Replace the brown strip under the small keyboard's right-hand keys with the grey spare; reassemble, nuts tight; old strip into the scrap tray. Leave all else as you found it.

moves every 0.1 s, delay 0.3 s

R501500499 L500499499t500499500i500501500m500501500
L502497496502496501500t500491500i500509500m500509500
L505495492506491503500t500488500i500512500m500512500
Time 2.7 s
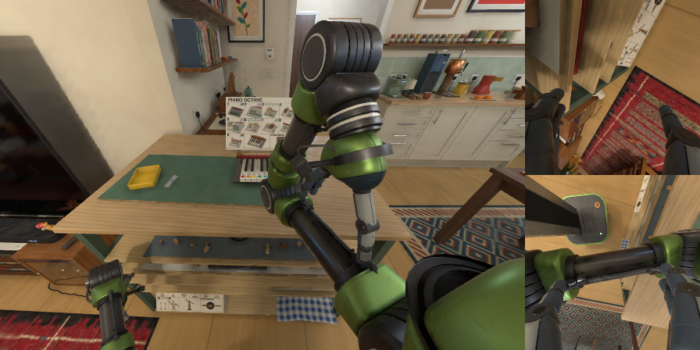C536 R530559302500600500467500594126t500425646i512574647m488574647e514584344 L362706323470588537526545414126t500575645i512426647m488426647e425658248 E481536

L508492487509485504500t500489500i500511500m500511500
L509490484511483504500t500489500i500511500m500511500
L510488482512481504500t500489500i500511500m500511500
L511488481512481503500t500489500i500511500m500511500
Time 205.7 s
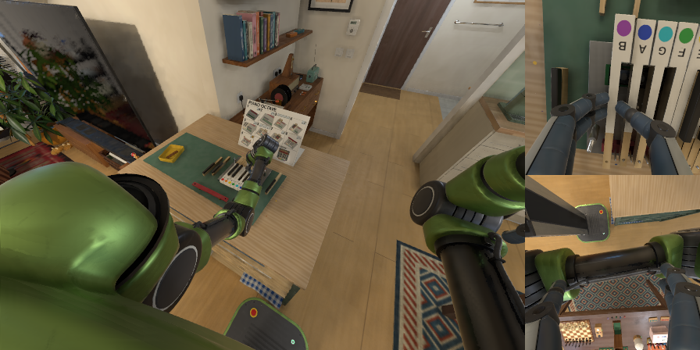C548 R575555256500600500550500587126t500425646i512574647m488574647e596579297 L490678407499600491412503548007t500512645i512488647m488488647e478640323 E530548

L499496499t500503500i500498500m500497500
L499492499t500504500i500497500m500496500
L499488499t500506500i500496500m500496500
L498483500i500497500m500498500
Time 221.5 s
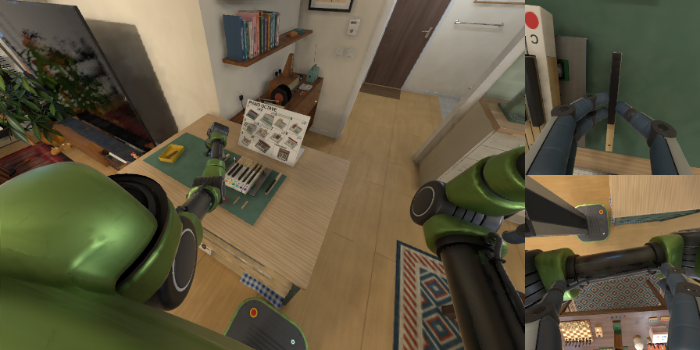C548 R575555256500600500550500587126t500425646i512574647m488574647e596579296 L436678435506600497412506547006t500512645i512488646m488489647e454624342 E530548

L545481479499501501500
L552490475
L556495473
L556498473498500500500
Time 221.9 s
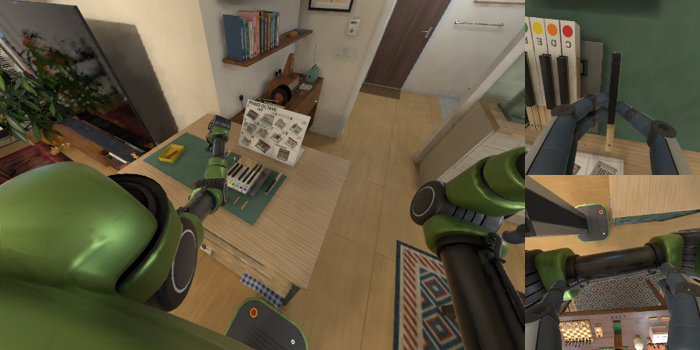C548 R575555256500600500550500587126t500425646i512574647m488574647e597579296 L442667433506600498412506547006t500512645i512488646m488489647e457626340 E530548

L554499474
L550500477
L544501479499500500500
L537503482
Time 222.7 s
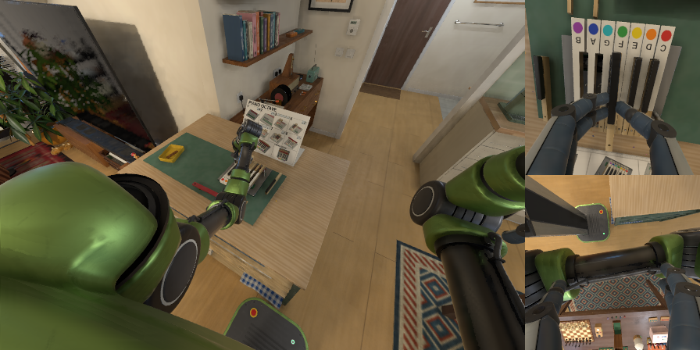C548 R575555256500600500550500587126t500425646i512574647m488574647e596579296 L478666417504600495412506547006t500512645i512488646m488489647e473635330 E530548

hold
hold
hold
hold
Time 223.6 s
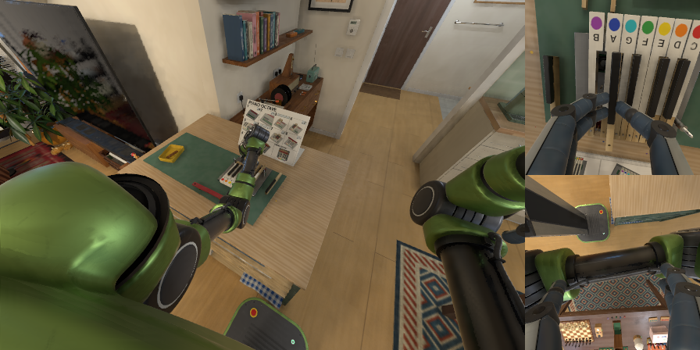C548 R575555256500600500550500587126t500425646i512574647m488574647e596579296 L483670414505600495412506548006t500512645i512488646m488489647e474636328 E530548

hold
L500499499
hold
hold
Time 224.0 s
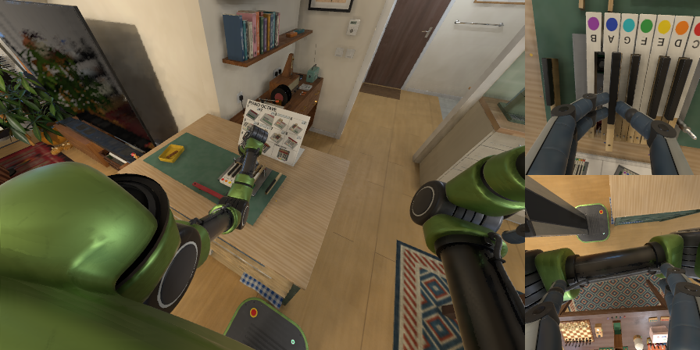C548 R575555256500600500550500587126t500425646i512574647m488574647e596579296 L482671414506600495414508550006t500512645i512488646m488489647e474637328 E530548

L500499499499500499500
L500500499499500498500
L499501499t500489496i500511496m500511496
L500503499
L500505499
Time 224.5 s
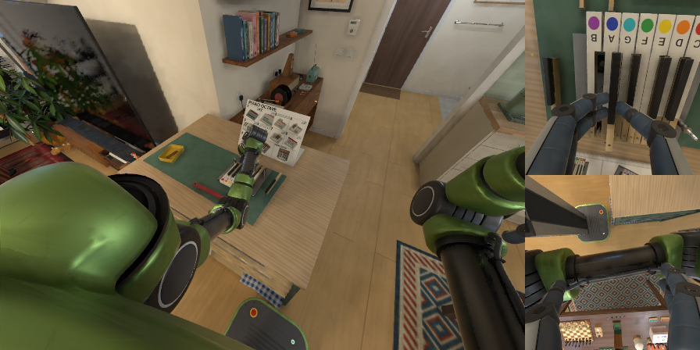C548 R575555256500600500550500587126t500425646i512574647m488574647e596579296 L482671414507600494414509549006t500512645i512488646m488489647e473637328 E530548

L500506499
L500507498
L500507498501500499500
L500506498502500499500
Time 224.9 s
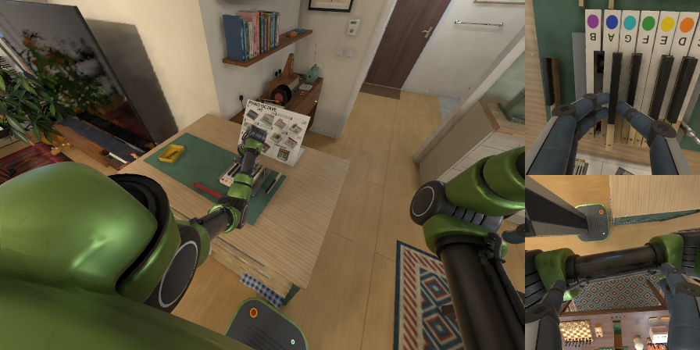C548 R575555256500600500550500587126t500425646i512574647m488574647e596579296 L482672415508599493414511549006t500512645i512489646m488489647e473637328 E530548

L499505498502500499500
L499503498
hold
L500501499
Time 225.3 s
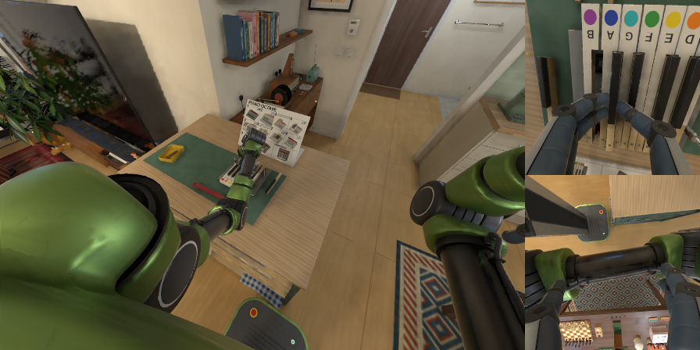C548 R575555256500600500550500587126t500425646i512574647m488574647e596579296 L482675414509599495414511550006t500512645i512489646m488489647e473638327 E530548

hold
hold
Lt500494498i500505498m500506498
L500499499t500501500i500501500m500501500
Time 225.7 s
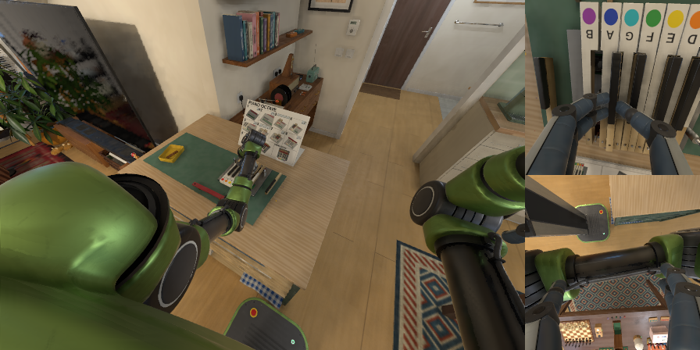C548 R575555256500600500550500587126t500425646i512574647m488574647e596579297 L482676414509599495414510550006t500512645i512489647m488489647e472639326 E530548

L499497499t500502500i500499500m500499500
L499495499t500503500i500498500m500497500
L499492499t500504500i500496499m500496499
L500489499t500506500i500495499m500495499
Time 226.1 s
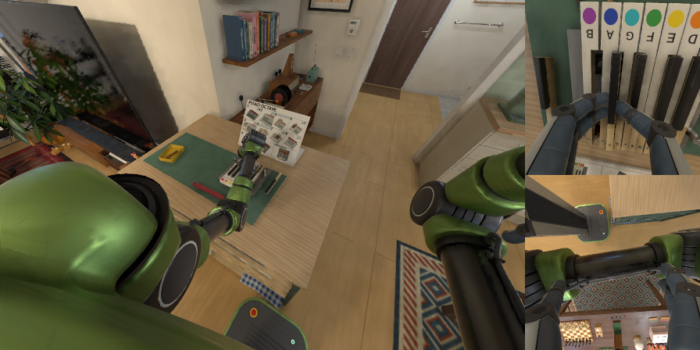C548 R575555256500600500550500587126t500425646i512574647m488574647e596579297 L482676414509599495414510550007t500512645i512488647m488488647e472638326 E530548

L504486497i500496500
L510484495t500502500i500498500
L520485490
L529488486501501501500
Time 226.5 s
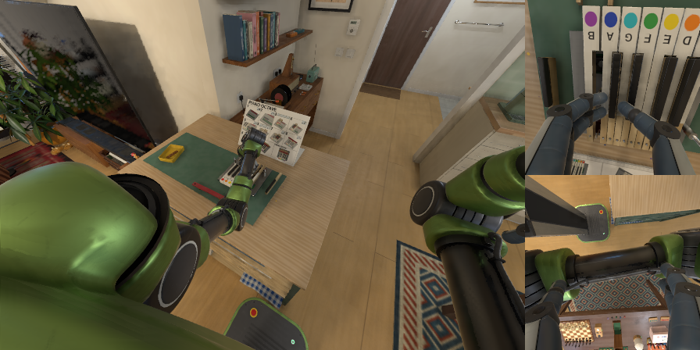C548 R575555256500600500550500587126t500425646i512574647m488574647e596579296 L482673414509599495414511550016t500517645i512484646m488484646e472638327 E530548

L538492482501501502500
L545496479501501502500
L548500478500501502500
L547504479500502502500
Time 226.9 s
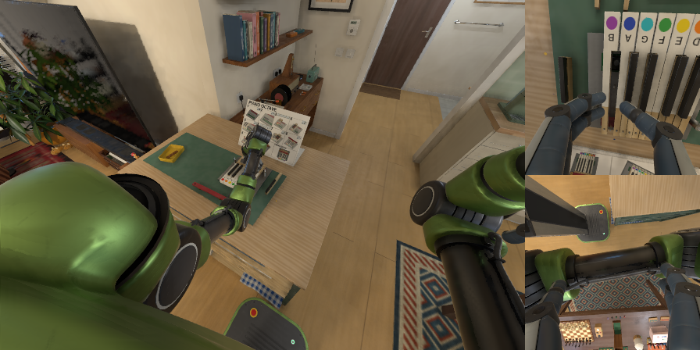C548 R575555256500600500550500587126t500425646i512574647m488574647e596579296 L489668411509600496414510550019t500518645i512483646m488482646e475638326 E530548

L540509481
L532514485501501501500
L521517489
L512517494
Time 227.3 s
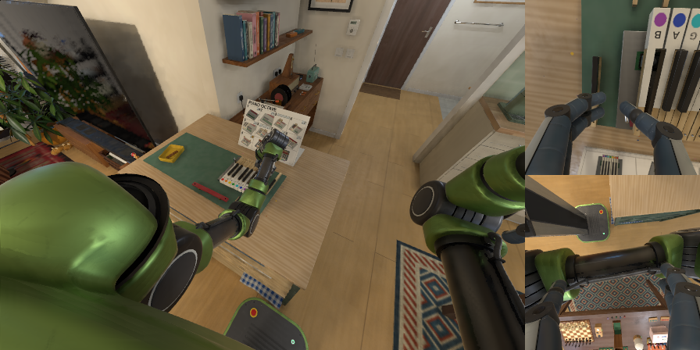C548 R575555256500600500550500587126t500425646i512574647m488574647e596579296 L505669404506600496415507552019t500518645i512483646m488482646e482639323 E530548

L505512496500500500500
hold
hold
hold
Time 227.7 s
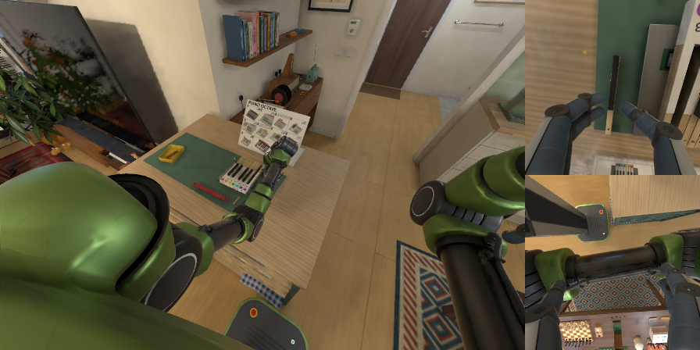C548 R575555256500600500550500587126t500425646i512574647m488574647e596579296 L513675401505600497415506552019t500518645i512483646m488482646e485640320 E530548

hold
L500506500t500499500i500501500m500501500
L501512500500501500500t500494498i500504499m500504499
L501516500t500498500i500501500m500501500
L501515499t500494498i500505499m500505499
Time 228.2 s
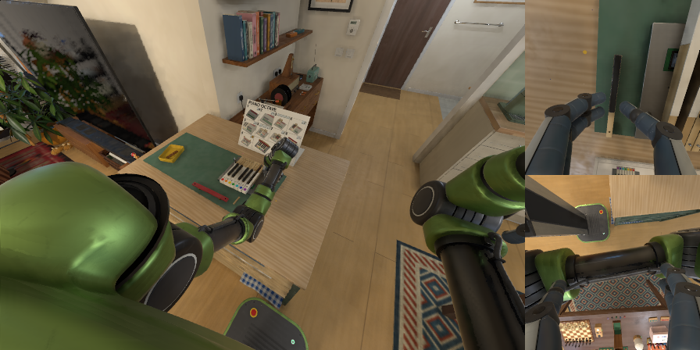C548 R575555256500600500550500587126t500425646i512574647m488574647e596579296 L513676401505600497415506552019t500518645i512483646m488482646e486640319 E530548

L500513499t500502501i500499501m500500501
L500510499
hold
L499502499i500499500m500499500
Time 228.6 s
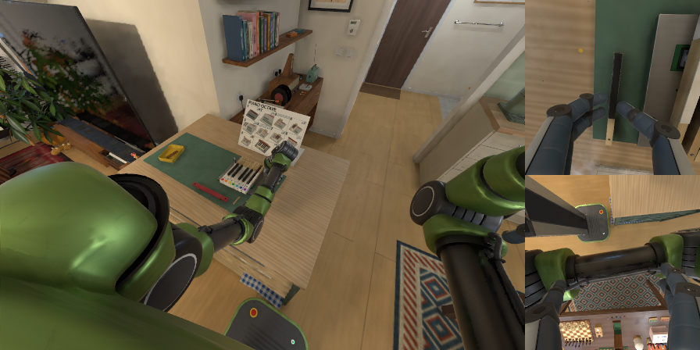C548 R575555256500600500550500587126t500425646i512574647m488574647e596579296 L514682401505600497415506553010t500514644i512486646m488486646e485641318 E530548

hold
hold
hold
Lt500496500i500505500m500505500
hold
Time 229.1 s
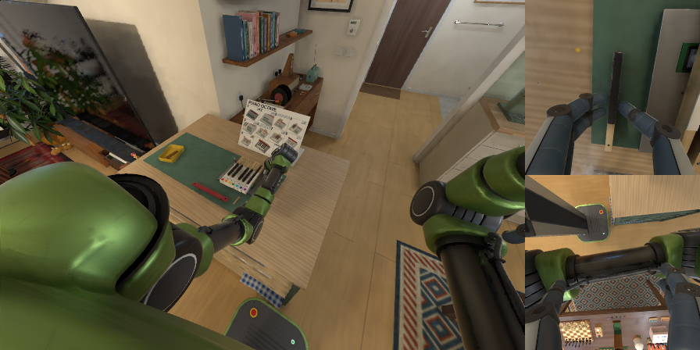C548 R575555256500600500550500587126t500425646i512574647m488574647e596579296 L514684401505600497415506553015t500517645i512484646m488484647e485641318 E530548

Lt500495500m500505500
Lt500495500i500505500m500505500
Lt500498499i500502499m500502499
Lt500493496i500506497m500506497
Lt500489494i500509495m500509495
Lt500488494i500509496m500510496
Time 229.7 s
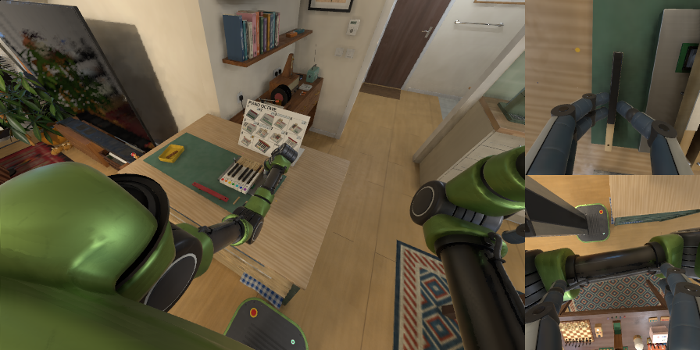C548 R575555256500600500550500587126t500425646i512574647m488574647e596579296 L514683401505600497415506553008t500513646i512488647m488488647e485641318 E530548

L500498499t500489495
L500496499
L500493499
L500491499
